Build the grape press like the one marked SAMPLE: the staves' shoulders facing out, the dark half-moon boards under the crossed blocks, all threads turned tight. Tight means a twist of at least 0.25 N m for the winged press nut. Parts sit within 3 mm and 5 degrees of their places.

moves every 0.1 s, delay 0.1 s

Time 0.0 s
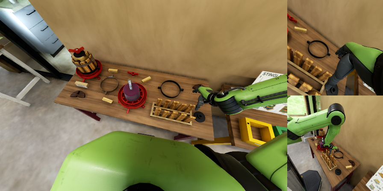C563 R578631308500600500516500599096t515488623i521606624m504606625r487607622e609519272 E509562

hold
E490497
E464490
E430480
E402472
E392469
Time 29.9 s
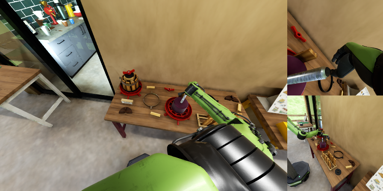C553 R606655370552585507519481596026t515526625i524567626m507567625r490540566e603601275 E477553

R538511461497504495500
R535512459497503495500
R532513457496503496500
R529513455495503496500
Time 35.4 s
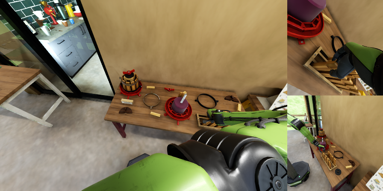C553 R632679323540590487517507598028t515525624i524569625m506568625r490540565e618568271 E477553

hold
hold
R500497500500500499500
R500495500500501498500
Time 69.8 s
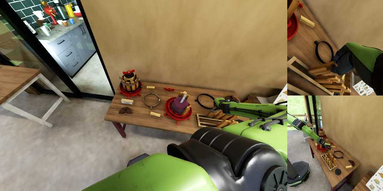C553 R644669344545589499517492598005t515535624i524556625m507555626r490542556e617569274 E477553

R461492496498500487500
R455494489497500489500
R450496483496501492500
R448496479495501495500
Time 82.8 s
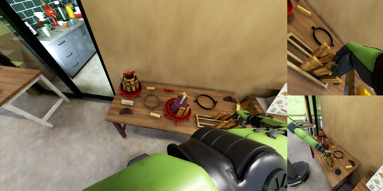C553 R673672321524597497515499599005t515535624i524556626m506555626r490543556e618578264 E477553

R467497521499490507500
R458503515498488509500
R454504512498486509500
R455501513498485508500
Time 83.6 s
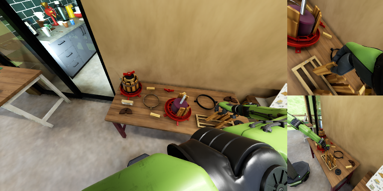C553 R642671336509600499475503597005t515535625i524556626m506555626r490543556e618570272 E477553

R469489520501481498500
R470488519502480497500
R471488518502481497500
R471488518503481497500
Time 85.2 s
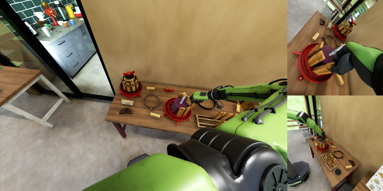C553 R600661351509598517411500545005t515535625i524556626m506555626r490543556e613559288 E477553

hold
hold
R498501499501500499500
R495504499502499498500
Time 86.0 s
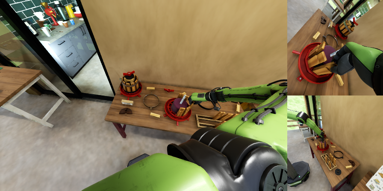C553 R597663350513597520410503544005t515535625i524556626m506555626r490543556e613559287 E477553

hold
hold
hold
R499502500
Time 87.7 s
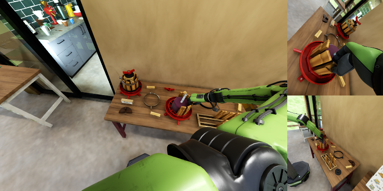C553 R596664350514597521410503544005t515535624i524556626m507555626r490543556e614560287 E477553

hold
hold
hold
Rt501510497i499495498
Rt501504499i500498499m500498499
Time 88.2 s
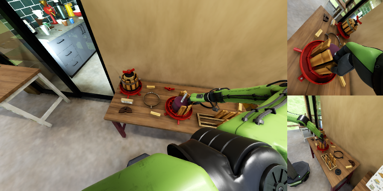C553 R596664350514597521410504544007t514534624i524556626m507556626r490543556e614559287 E477553

Rt500499500i500501500m500501500
Rt500498500i500502500m500502500
Rt500497500i500503500m500503500
Rt500496500i500504500m500504500
R499500500t500492500i500510500m500511500r500499504
Rt501495500m500509500r500498506
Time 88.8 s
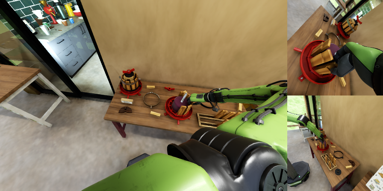C553 R596664350514597521410504544017t514529624i524561626m507561626r490542556e613559287 E477553

Ri500506500r500498508
hold
Rr500500504
hold
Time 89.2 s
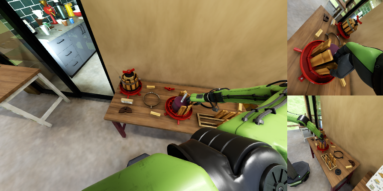C553 R596664350514597521410504544026t515526624i524567626m507568626r490541565e613559287 E477553

Rr500500502
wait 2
R505494508501502501500
R511488517502504502500
R517484522503507502500
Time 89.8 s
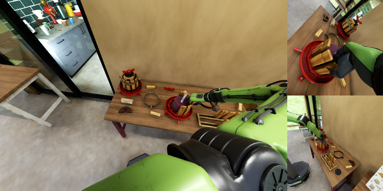C553 R598663352514597522411502545026t515526624i524567626m507568626r490540566e613559287 E477553

R521484522503509502500
R527486517501513503500
R532491510499516505500
R535496501498518506500
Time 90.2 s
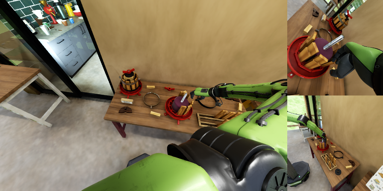C553 R607657360513597522419498558026t515526624i524567626m507568626r490540566e614560286 E477553

R536501494497518506500
R535503489496518506500
R534505486495518506500
R532506483495517506500
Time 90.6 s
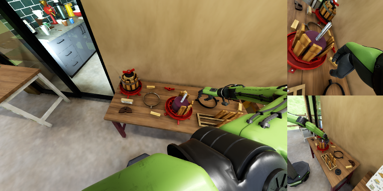C553 R622657357509599514437495577026t515526624i524567626m507568626r490540566e615563282 E477553

R532507481495517506500
R532507479495518507500
R531507477494518507500
R530507475494517506500
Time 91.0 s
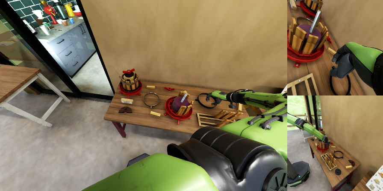C553 R635660348502600506458495591026t515526624i524567626m507568626r490540566e617567277 E477553

R529507474495517506500
R529506472496518506500
R528506470496518506500
R527505469495518506500
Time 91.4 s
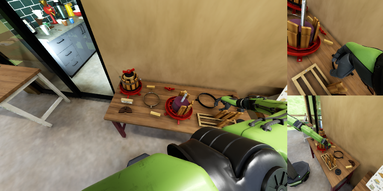C553 R646662337493600499482499598026t515526624i524567626m507568626r490540566e618571272 E477553

R526504469495518506500
R524504470496517505500
R521504472497515504500
R516503477498512503500
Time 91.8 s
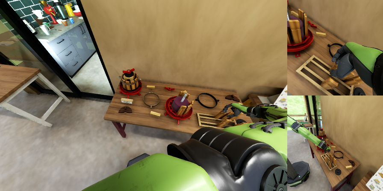C553 R656664324484599496507505600026t515526624i524567626m507568626r490540566e618574267 E477553

R511501483498509503500
R505500491
hold
R500500500
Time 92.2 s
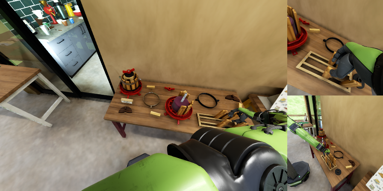C553 R660665318480598496517508598026t515526624i524567626m507568626r490540566e618575265 E477553

hold
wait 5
R500502500
R500509500e500509500
R500518500e500517500
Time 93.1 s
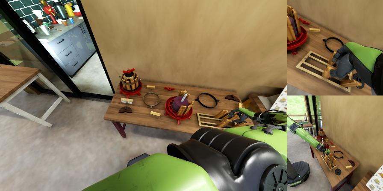C553 R660665318480598496517508598026t515526624i524567626m507568626r490540566e618576265 E477553

R500523500e500522500
R500523500e500523500
R500517500e500518500
R500509500
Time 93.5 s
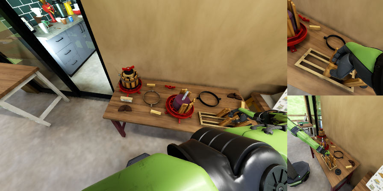C553 R660665318480598496517508598026t515526624i524567626m507568626r490540566e618576265 E477553

hold
hold
R499500500500500500500
hold
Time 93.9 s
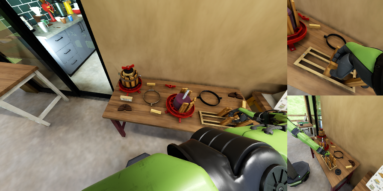C553 R660665318480598496517507598026t515526624i524567626m507568626r490540566e618575265 E477553

Rt500502501i500496500m500495500
Rt500504501i500494500m500494500
Rt500504500m500494499
Rt500506500i500494500m500494500
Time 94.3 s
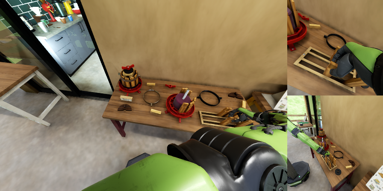C553 R660665318480598496517507598018t515529625i524562626m507562626r490540566e618575265 E477553

Rt500506500i500494500m500494500
Rt500505500i500494500m500495500
Rt500505500i500494500m500494500
Rt500501500i500495500m500498500
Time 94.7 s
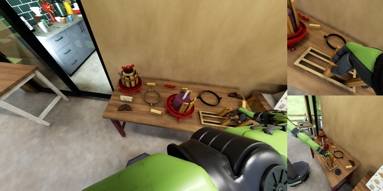C553 R660665318480598496517507598008t515534625i524556626m507557626r490540566e618575265 E477553

Rt500506498i499498499m499497499
R500500500t501511496i499497498m499496497r500500497
Rt502515495i499496498m499495497
Ri499495498r500500497
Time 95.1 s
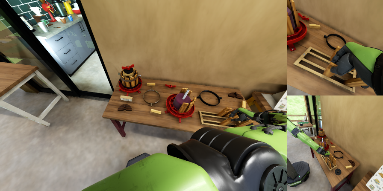C553 R660665318480598496517507598006t515535624i524556626m506556626r490541564e618575265 E477553

Rt501513496i499493497m500493497r500500497
Rr500500497
hold
Ri498494498r500500497
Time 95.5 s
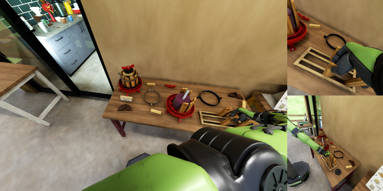C553 R660665318481598496517507598005t515535624i524555625m507556626r490541561e618575265 E477553

R500495500e500496500
R500488500e500488500
R500481500r500501498e500481500
R499481499e500481500
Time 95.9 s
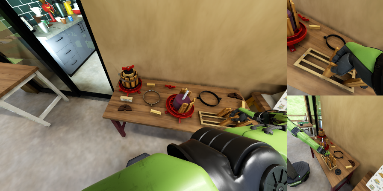C553 R661665319480598496517507598005t515535624i524556625m507556626r490541558e618575265 E477553

R499487499e500487499
Rr500501499
hold
hold
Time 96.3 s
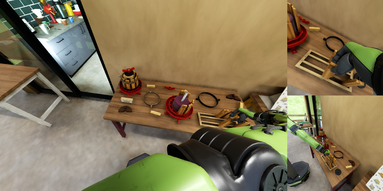C553 R660665318480598496517507598005t515535624i524556625m507556626r490542556e618575265 E477553

hold
hold
R492498508501500502500
R484497517502500505500
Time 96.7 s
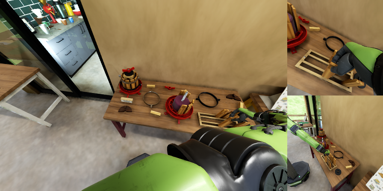C553 R660665319479598496517507598005t515535624i524556626m507556626r490542556e618575266 E477553

R476497525504500507500
R473497529505500507500
R472496534506500506500
R471496538507501505500
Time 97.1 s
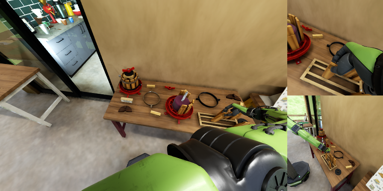C553 R649663331470595502516503599005t515535624i524556626m507556626r490542556e618575268 E477553

R471496543509504504500
R471497546510506503500
R470498547510508502500
R469499546511510502500
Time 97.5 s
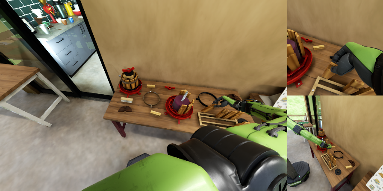C553 R637662350467593517524491597005t515535624i524556626m507556626r490542556e616577271 E477553

R468498545511512501500
R466497544510513501500
R463495542510514501500
R460493540509515502500
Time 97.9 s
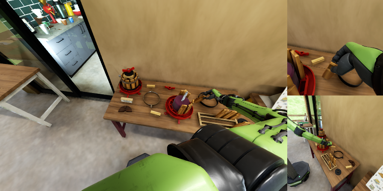C553 R623661369470588535540478589005t515535624i524556626m507556626r490542556e614583272 E477553

R457491536508515503500
R455488532507515504500
R454485528506515504500
R453482524504516505500
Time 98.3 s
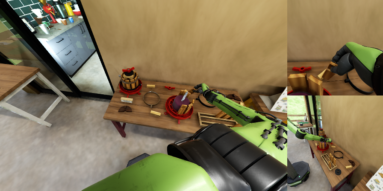C553 R605656383475583550559473576005t515535624i524556626m507556626r490542556e609593273 E477553

R453481518502515506500
R454480512501515506500
R456481505499514506500
R457482499497514507500
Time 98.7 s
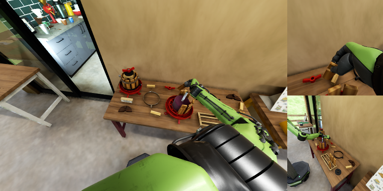C553 R586648389479580556576477561005t515535624i524556626m507556626r490542556e601604277 E477553

R459485492495514507500
R461488486493514507500
R464493480490513506500
R467496475488513506500
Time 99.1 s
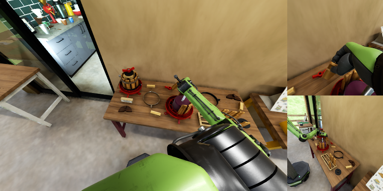C553 R571643384482583553588490546005t515535624i524556626m507556626r490542556e590613280 E477553

R473501471487513505500
R478505468485512504500
R485510467484511503500
R491513466483511502500
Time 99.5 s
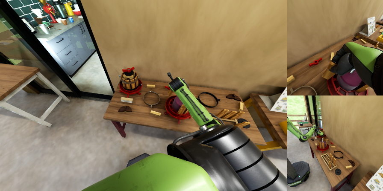C553 R561644371484591538595504530005t515535624i524556626m507556626r490542556e580620282 E477553

R496515468484510500500
R499514471485509499500
R502511477488507499500
R503507484491505499500
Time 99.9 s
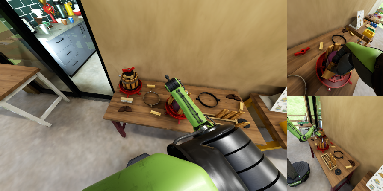C553 R560650358488597521598508517005t515535624i524556626m507556626r490542556e576623281 E477553

R502504492
hold
R500500499499500500500
hold
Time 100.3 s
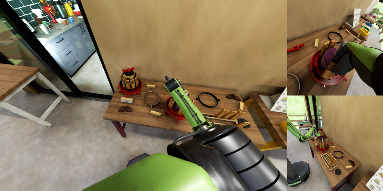C553 R561651356490598517599508514005t515535624i524556626m507556626r490542556e575623281 E477553

R500500500
hold
R503502501500500499500t502512497r500501499
R507504502
